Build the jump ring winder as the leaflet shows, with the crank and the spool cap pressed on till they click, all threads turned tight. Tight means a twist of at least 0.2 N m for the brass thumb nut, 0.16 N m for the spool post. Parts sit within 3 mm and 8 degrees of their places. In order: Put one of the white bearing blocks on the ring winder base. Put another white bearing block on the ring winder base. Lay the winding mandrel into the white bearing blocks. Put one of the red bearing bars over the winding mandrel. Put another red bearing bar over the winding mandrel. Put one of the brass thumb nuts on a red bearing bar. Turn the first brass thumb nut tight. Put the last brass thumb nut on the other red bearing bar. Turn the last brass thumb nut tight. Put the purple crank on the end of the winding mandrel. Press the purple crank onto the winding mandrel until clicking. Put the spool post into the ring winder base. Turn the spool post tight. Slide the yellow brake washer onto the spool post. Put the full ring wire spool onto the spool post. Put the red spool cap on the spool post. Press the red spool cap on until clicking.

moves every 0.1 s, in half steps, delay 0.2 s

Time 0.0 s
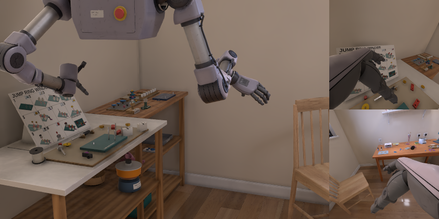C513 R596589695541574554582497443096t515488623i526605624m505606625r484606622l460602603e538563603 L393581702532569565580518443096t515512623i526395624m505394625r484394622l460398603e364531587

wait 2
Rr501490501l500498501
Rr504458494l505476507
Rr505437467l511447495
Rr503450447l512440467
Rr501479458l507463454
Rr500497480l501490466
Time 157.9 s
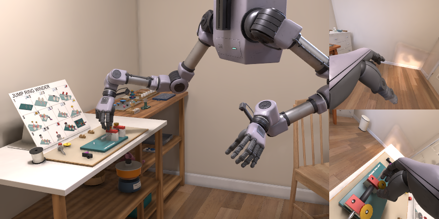C513 R426626708499600502487502401032t516523624i523570626m505570625r489541566l473537559e509580739 L550609558430569482492517598096t515512623i526395624m505394625r484394622l460398603e657559609

R500500500500386496500
R504498498500426496500
hold
R506500502502494497500
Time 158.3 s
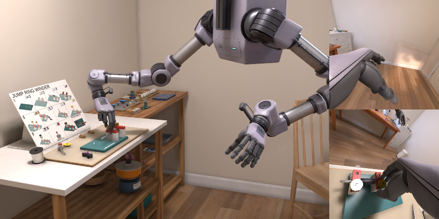C513 R426626708498600500563501422032t516523624i523570626m505570625r489541566l473537559e489568723 L549608558430569482492518598096t515512623i526395624m505394625r484394622l460398603e656559610

hold
hold
hold
hold
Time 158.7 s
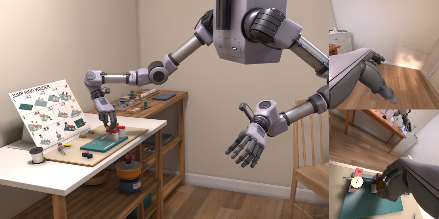C513 R427626708499600500568501426032t516523624i523570626m505570625r489541566l473537559e486565719 L550608558430569482492518598096t515512623i526395624m505394625r484394622l460398603e656559610

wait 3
R500502500500502500500t499503500i500495500m500496500
R500502500500504500500t499505500i499494500m500495500
R500500500500506500500i499494500m500495500
R500500500500506500500t500504500i499493500m500495500
R500500500500504500500t500499500i499493500m500495500
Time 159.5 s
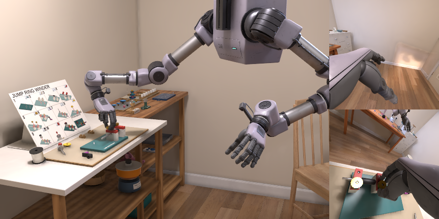C513 R427626708500600501566501425024t515526624i522565626m505566625r489541566l473537559e486565719 L550609558430569482492518598096t515512623i526395624m505394625r484394622l460398603e656559609

R500500500500506500500i500498499m500495500
R500500500500512500500m500495500
R499500502500526500500m500497500
R499500502500562500500t501511498i499491498m500496498r500500499l500500499
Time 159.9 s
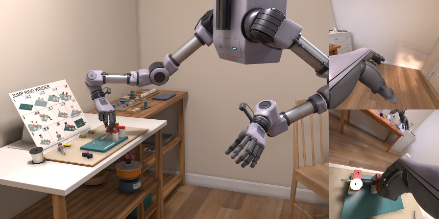C513 R427626707500600501563500422021t514525625i522562626m505560626r489541566l473537559e487566720 L550608558430569482492518598096t515512623i526395624m505394625r484394622l460398603e656559609

R499502502501596503500t502519495i499487497m500492496r500500497l500500497
R503502502499614502500t503527491i499483495m500488494
R502500501499620502500t504525491r500500497l500500497
R503502499497622501500m500489494r500500497l500500498
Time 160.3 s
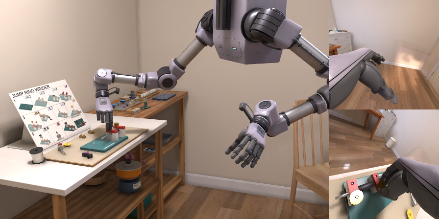C513 R426626707500600502519502402017t513528624i522561626m505559625r489541564l473538557e496573729 L550609558430569482492517598096t515512623i526395624m505394625r484394622l460398603e656559609

R503502499499620502500l500500498
R503502499499622502500r500500497l500500498
R504502498499618502500
R504500498499618502500t506524492i499484494r500501497l500501498
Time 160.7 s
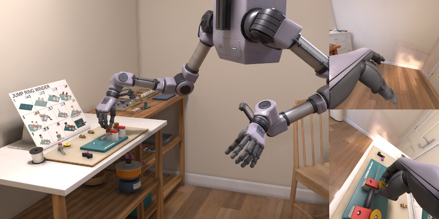C513 R426626707501600501438501421016t513529624i522560626m505559625r489541561l473538555e516583740 L549609558430569482492517598096t515512623i526395624m505394625r484394622l460398603e656559609

R502500497501620503500
R502502497502618501500
R500502496502622501500t506524492r500501498l500501499
R500500496502622501500
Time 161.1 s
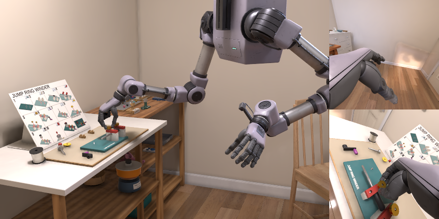C513 R426626708500600500400500493016t513529624i522561626m505559625r488541557l473538553e528591727 L549609558430569482492518598096t515512623i526395624m505394625r484394622l460398603e656559610

R500500496502620501500
R499500494502622501500i499483493m500490495r500501500l500501499
R499500494502620501500
R499500494500620500500
